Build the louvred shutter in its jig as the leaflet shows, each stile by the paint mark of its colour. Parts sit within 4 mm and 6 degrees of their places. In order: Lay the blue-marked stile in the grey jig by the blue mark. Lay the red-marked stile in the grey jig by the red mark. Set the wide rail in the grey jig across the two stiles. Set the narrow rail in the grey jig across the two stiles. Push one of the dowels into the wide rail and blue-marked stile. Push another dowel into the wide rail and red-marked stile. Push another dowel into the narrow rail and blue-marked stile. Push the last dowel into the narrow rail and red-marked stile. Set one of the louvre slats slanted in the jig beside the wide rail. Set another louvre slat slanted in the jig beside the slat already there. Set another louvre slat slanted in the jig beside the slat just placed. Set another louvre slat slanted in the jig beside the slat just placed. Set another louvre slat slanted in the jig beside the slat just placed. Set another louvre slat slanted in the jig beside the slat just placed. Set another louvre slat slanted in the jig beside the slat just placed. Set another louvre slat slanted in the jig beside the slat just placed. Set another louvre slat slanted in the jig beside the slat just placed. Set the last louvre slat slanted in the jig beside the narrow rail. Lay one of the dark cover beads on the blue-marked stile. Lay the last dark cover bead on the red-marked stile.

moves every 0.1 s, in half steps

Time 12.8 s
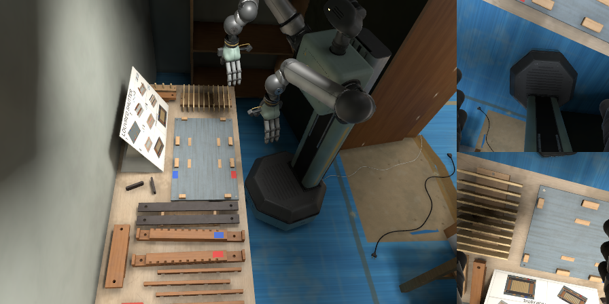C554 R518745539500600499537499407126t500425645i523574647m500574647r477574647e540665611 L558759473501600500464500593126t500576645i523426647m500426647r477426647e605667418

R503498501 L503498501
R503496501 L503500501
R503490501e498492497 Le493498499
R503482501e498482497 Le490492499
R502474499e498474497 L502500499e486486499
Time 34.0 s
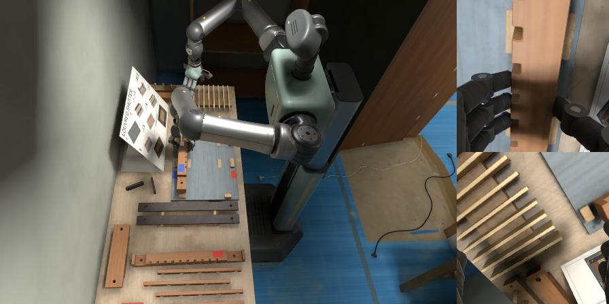C554 R479784552500600499455499411126t500425645i523574647m500574647r477574647e528692602 L472807478504600497400504495034t500526644i523474646m500474646r477474646e488699417

L505506502498498501500
L502506499
L501508497
L502506499
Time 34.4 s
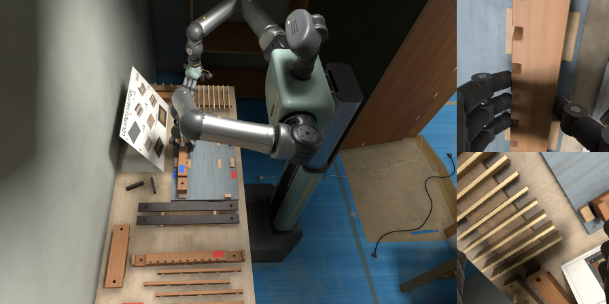C554 R479784552500600499455499411126t500425645i523574647m500574647r477574647e528692602 L472810478504600497400504494034t500526644i523474646m500474646r477474646e488700418

L502502503
L503500505
L503502501503500501500
L503506496
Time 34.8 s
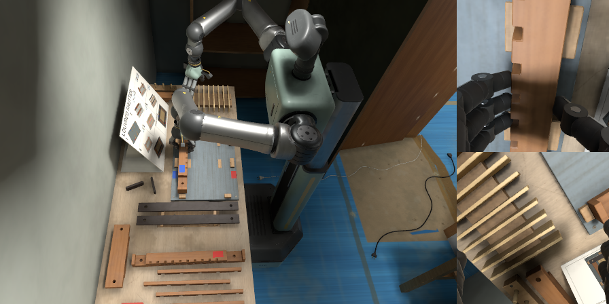C554 R479784552500600499455499411126t500425645i523574647m500574647r477574647e528692602 L472811479504600498400504494034t500526644i523474646m500474646r477474646e489701419

L502506495
L503508496502500499500
L503508496
L503510496
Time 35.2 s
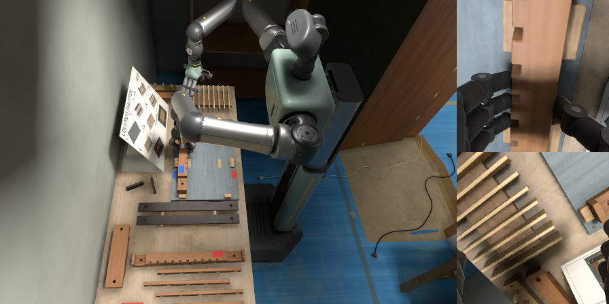C554 R479784552500600499455499411126t500425645i523574647m500574647r477574647e528692602 L472812479505600499400504494034t500526644i523474646m500474646r477474646e488702418

L503510494
hold
Lt500471488i500517495m500517495r500517495
hold
L502496499
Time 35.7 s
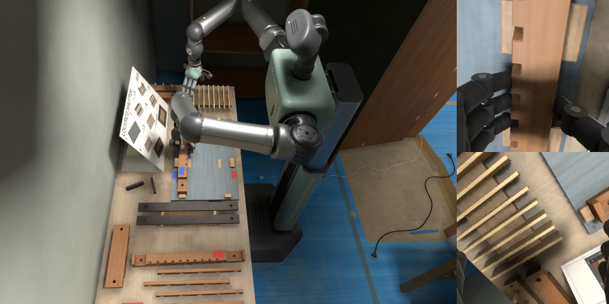C554 R479784552500600499455499411126t500425645i523574647m500574647r477574647e528692602 L472813479505600499400505494034t500526644i523474646m500474646r477474646e488703418

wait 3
L503498496t500474490i500515496m500515496r500514496
Lt500489497i500506499m500506499r500506499
Lt500501500i500499500m500499500r500500501
Lr500499500
Li500499500m500499500
Lt500500499r500499500
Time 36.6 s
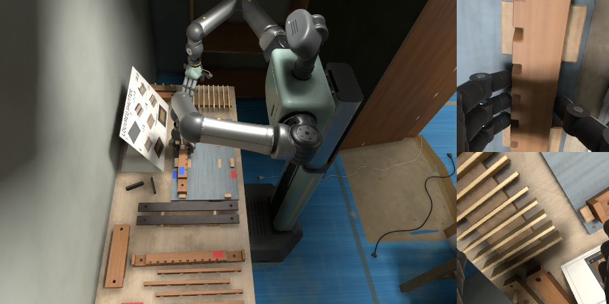C554 R479784552500600499455499411126t500425645i523574647m500574647r477574647e528692602 L472813479505600499400505494038t500528644i523472647m500472647r477472647e488703418

Lt500502500i500498500m500498500r500498500
Lt500504500i500495500m500496500r500496500
Lt500504500m500496500
Li500497500
hold
Lt500502501
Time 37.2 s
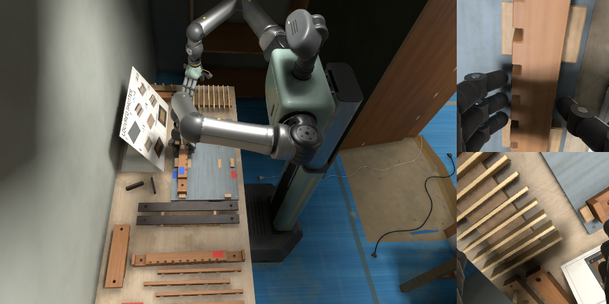C554 R479784552500600499455499411126t500425645i523574647m500574647r477574647e528692602 L472813479505600499400504494046t500532644i523468647m500468647r477468647e488703418

hold
L503490498
L503478498
L509460491501504502500
L515446482501508502500
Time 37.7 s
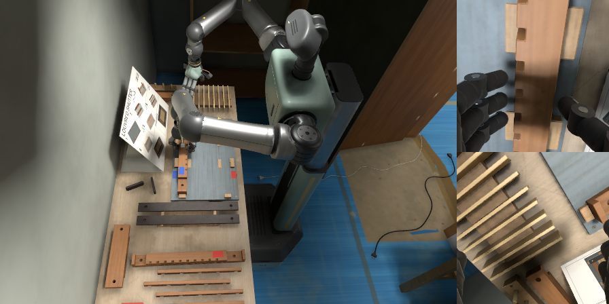C554 R479784552501600499455499411126t500425645i523574647m500574647r477574647e528692602 L472809478504600499400504495048t500534645i523468647m500468647r477468647e488700416

L530442463500514500500
L547444444500524500500
L559454426500532500500
L568466412499536498500
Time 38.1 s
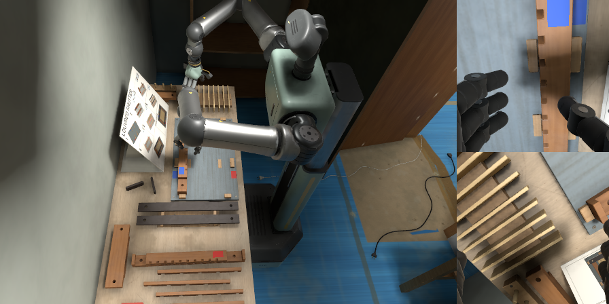C554 R479784552500600499455499411126t500425645i523574647m500574647r477574647e528692602 L481798467503600499401503512048t500534645i523468647m500468647r477468647e489690403

L567476403499538498500e516464413
L564482396499538498500e522466408
L557486393499538498500e528474407
L552490388499538498500e535482403
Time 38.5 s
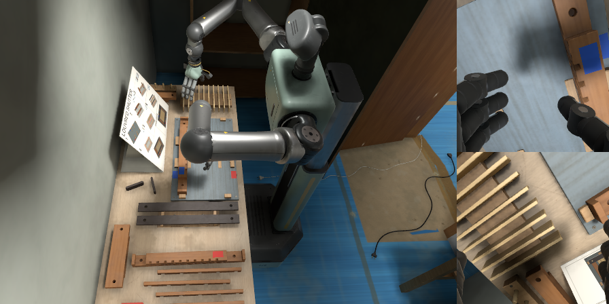C554 R479784552501600499455499411126t500425645i523574647m500574647r477574647e528692602 L494793445503600498408504540048t500534645i523468647m500468647r477468647e494684383

L544494389499538498500e541484402
L535496387500538500500e552490396
L526498382500538500500e563496392
L518500380499538498500e576518385
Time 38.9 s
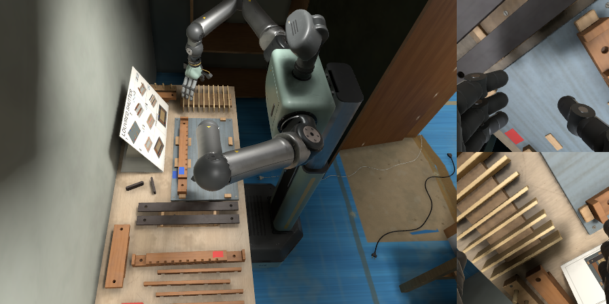C554 R479784552501600499455499411126t500425645i523574647m500574647r477574647e528692602 L501792421502600497423503564048t500534645i523468647m500468647r477468647e506681360

L508504379499538498500e584530392
L500506376499538498500
L489506378500538500500
L481508383500538500500
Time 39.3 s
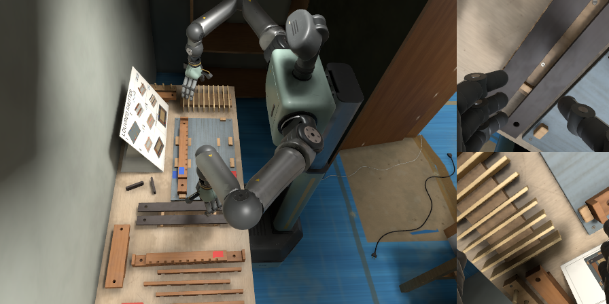C554 R479784552500600499455499411126t500425645i523574647m500574647r477574647e528692602 L501794394502600497444504583048t500534645i523468647m500468647r477468647e526687337

L474512387498540501500e578534447
L466516386498540501500
L459520390500540500500
L455524395500538500500e531528483
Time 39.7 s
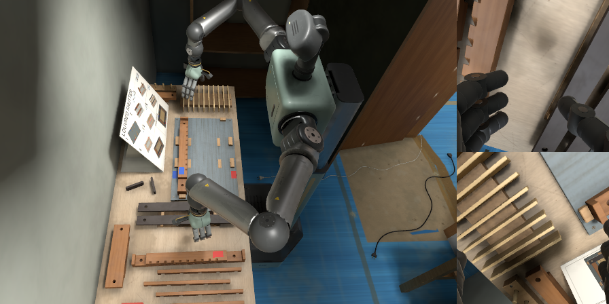C554 R479784552500600499455499411126t500425645i523574647m500574647r477574647e528692602 L493797370501600497470503595048t500534645i523468647m500468647r477468647e542693328

L457532407498536501500e510526494
L461538421498532501500e499526498
L470536446498524501500e490522503
L484530468498514501500e487516505
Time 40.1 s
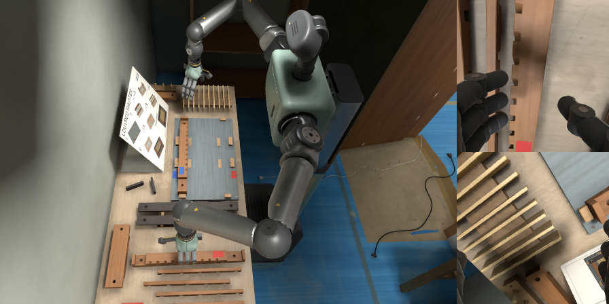C554 R478784552500600499455499411126t500425645i523574647m500574647r477574647e528692602 L485805353501600497492503600048t500534645i523468647m500468647r477468647e543699327

L492518486
hold
hold
hold
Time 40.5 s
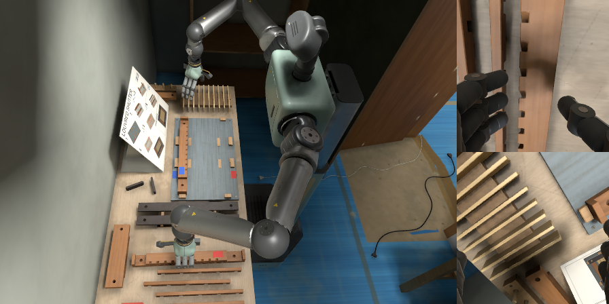C554 R479784552500600499455499411126t500425645i523574647m500574647r477574647e528693602 L484808351501600496495504600048t500534645i523468647m500468647r477468647e542700327

hold
L501498502
L500498504
L500498504500502500500
hold
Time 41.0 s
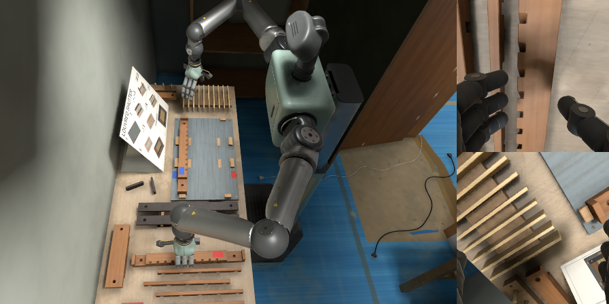C554 R479784552500600499455499411126t500425645i523574647m500574647r477574647e528693602 L483808352501600496495504600048t500534645i523468647m500468647r477468647e542700327

hold
L502510499500498500500
L502520499500496500500
L502526499
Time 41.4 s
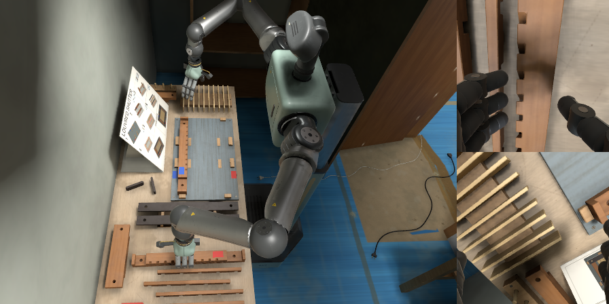C554 R479784552500600499455499411126t500425645i523574647m500574647r477574647e528693602 L483810351501600496494504600048t500534645i523468647m500468647r477468647e541701327

Re497500499 L502528499500498500500t500498500i500502500m500502500r500502500e492522502
L503526501t500495500i500505500m500505500r500505500
L504520500t500495500i500509500m500509500
L500508500499498503500t500495500i500505500m500505500r500505500
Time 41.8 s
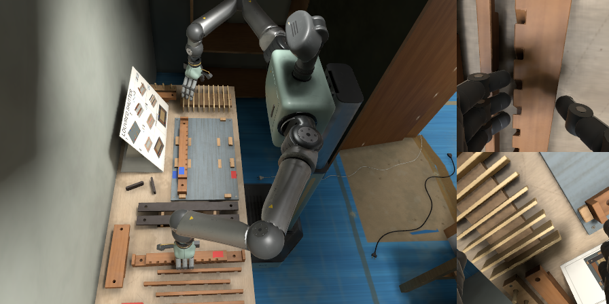C554 R479784552500600499455499411126t500425645i523574647m500574647r477574647e528693602 L483816351501600496493504600041t500531645i523472647m500472647r477472647e540704328

Lt500494500i500505500m500505500r500505500
L503498501500500500500t500499500i500501500m500501500r500505500
Lt500494498i500503499m500503499r500502499
Lt500482493i500510497m500510497r500508497
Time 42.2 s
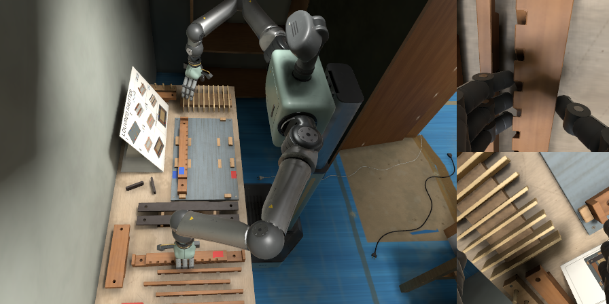C554 R479784552500600499455499411126t500425645i523574647m500574647r477574647e528693602 L483816351501600496492504600037t500529645i523474647m500474647r477475647e540704328

Lt500471488i500515495m500515495r500514495
Lt500469487i500516495m500516495r500515495
Li500517495m500517495r500516495
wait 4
L502496499
hold
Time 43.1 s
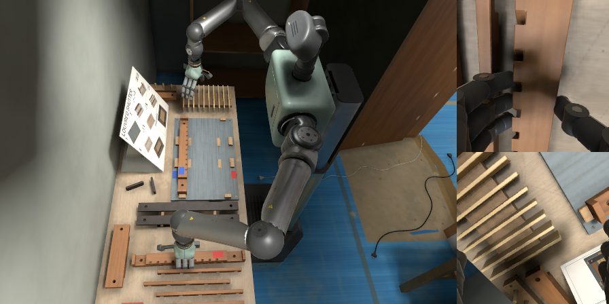C554 R479784552500600499455499411126t500425645i523574647m500574647r477574647e528693602 L483816351501600496493504600034t500527644i523476646m500476646r477475646e540704328

hold
hold
L501484502
L501468502
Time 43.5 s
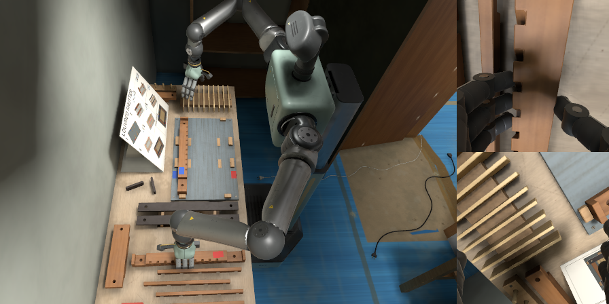C554 R479784552500600499455500411126t500425645i523574647m500574647r477574647e528693602 L483814351501600496493504600034t500527644i523476646m500476646r477475646e540704328

L502450503
L504436507500502500500
L509432520500508500500
L513436541500514500500
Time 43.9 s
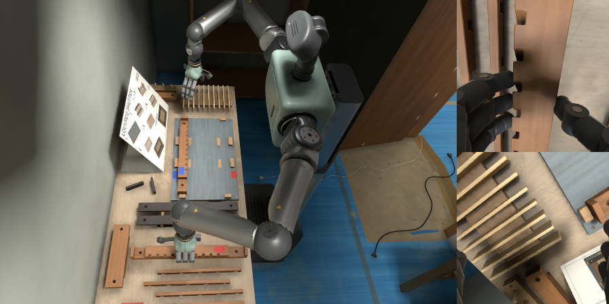C554 R479784552500600499455500411126t500425645i523574647m500574647r477574647e528693602 L484802354500600496496504600034t500527644i523476646m500476646r477475646e544701326

L520454569500524500500
L526468593500532500500
L533482610500538500500e458482519
L536490618500540500500
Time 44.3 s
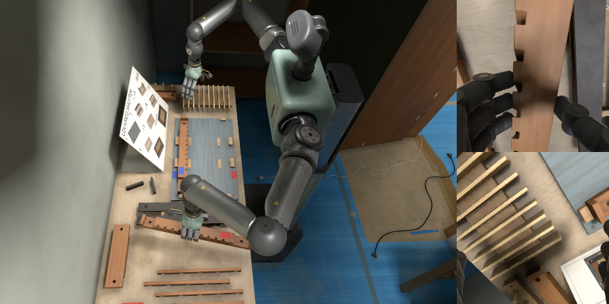C554 R479784552501600499455499411126t500425645i523574647m500574647r477574647e528692602 L490796374498600496521504598034t500527644i523476646m500476646r477475646e540698328

L536496622500542500500
L537500621502542499500
L537498619502542499500
L537498619500542500500e408494569
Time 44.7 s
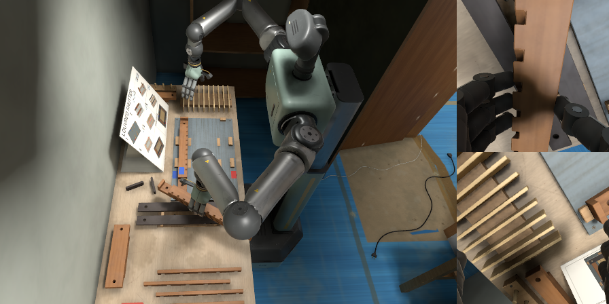C554 R479784552501600499455500411126t500425645i523574647m500574647r477574647e528692602 L498796400497600497550504586034t500527644i523476646m500476646r477475646e524697337

L537500619500542500500e403494586
L537500619500542500500e406496598
L535500620502542499500e410482614
L537502619502542499500e418478628
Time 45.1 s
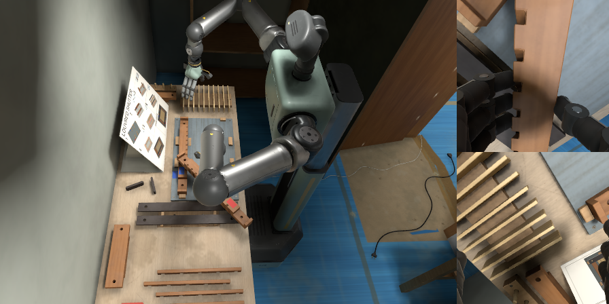C554 R478784552500600499455499411126t500425645i523574647m500574647r477574647e528692602 L505797427497600498575504566034t500527644i523476646m500476646r477475646e503695359

L535502616500540500500e430490633
L536504615500540500500e444508630
L537504617502542499500e458512631
L537506617502542499500e471512633
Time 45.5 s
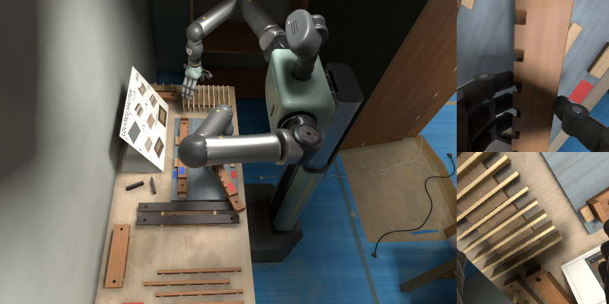C554 R479784552500600499455499411126t500425645i523574647m500574647r477574647e528692602 L513799452496600499592504540034t500527644i523476646m500476646r477475646e490695388

L536508618503542501500e482514629
L535512616503540501500e493518623
L533516601500536500500e500522607
L528518583500530500500e508518592
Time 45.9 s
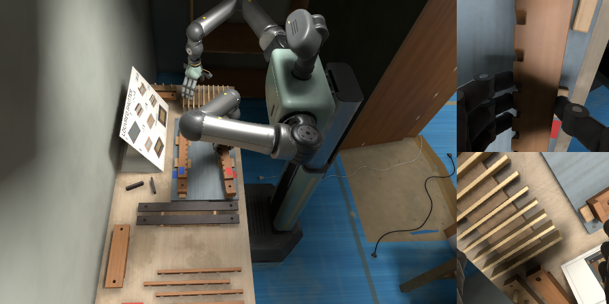C554 R479784552500600499455499411126t500425645i523574647m500574647r477574647e528692602 L520802476497600501599503513034t500527644i523476646m500476646r477475646e488698416

L519520556503522501500
L510518531503514501500
L504510511
L503502501
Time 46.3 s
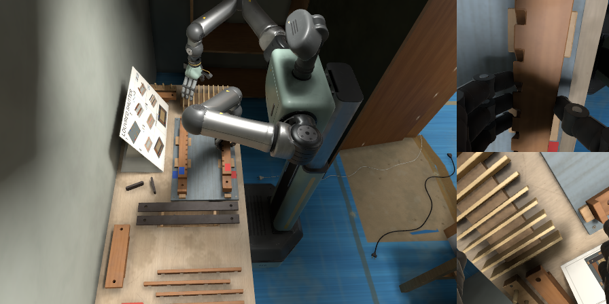C554 R479784552500600499455499411126t500425645i523574647m500574647r477574647e528692601 L522806483496600502600504504034t500527644i523476646m500476646r477475646e490701425

hold
hold
L502496499
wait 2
L503498496
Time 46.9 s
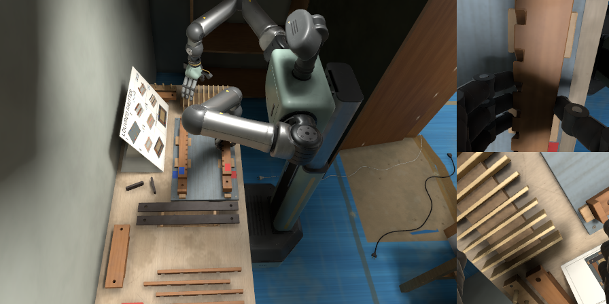C554 R479784552500600499455499411126t500425645i523574647m500574647r477574647e528692602 L522806483496600502600504504034t500527644i523476646m500476646r477475646e490702425

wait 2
L501496497
hold
L502498499
L502502499498496501500
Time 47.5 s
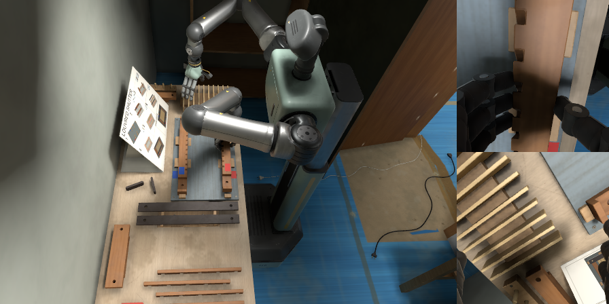C554 R479784552500600499455499411126t500425645i523574647m500574647r477574647e528692602 L522806482496600502600504505034t500527644i523476646m500476646r477475646e490702425

L502506499
L502508499t500471489
L502508499
L502508499
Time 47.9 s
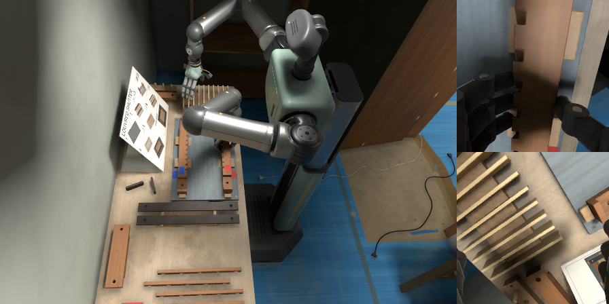C554 R479784552500600499455499411126t500425645i523574647m500574647r477574647e528692602 L521809483496600501600504506034t500527644i523476646m500476646r477475646e490703426

L503504496
L505500493
L504502491
L502506495497500499500
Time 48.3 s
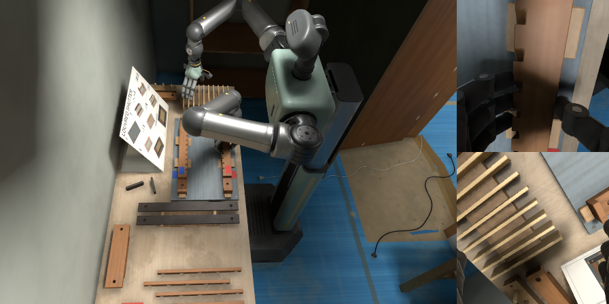C554 R479784552500600499455499411126t500425645i523574647m500574647r477574647e528692602 L522810482496600501600504506034t500527644i523476646m500476646r477475646e490704426

L501508497
L502508499
L502508499498500501500
L502508499
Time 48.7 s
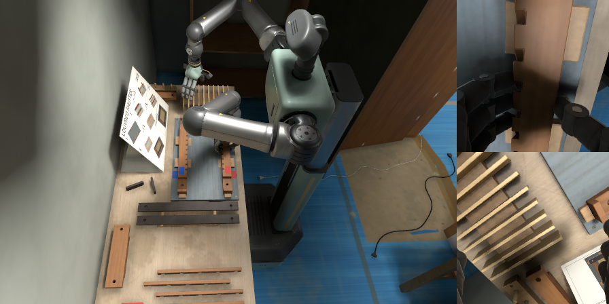C554 R479784552500600499455499411126t500425645i523574647m500574647r477574647e528692602 L522812482496600499600504506034t500527644i523476646m500476646r477475646e490706427

L503506498
L501502497
hold
Lt500472489i500516495r500515496
hold
L502496499
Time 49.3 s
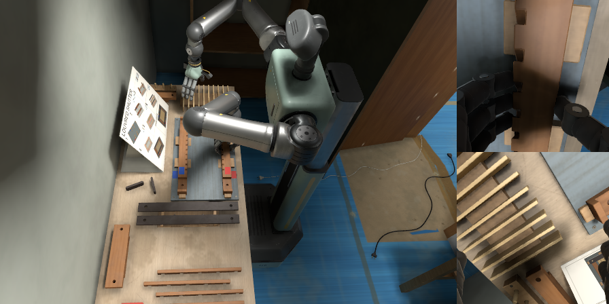C554 R479784552500600499455499411126t500425645i523574647m500574647r477574647e528692602 L522813482496600499600504506034t500527644i523476646m500476646r477475646e490706427

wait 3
L502500499t500477492i500513496m500513496r500512497
Lt500491498i500505499m500505499r500505499
Lt500501500i500499500m500499500r500499500
hold
Lt500501500i500499500m500499500r500499500
Li500499500m500499500r500499500
Lt500502500i500497500m500498500r500497500
Lt500505500i500494500m500494500r500495500
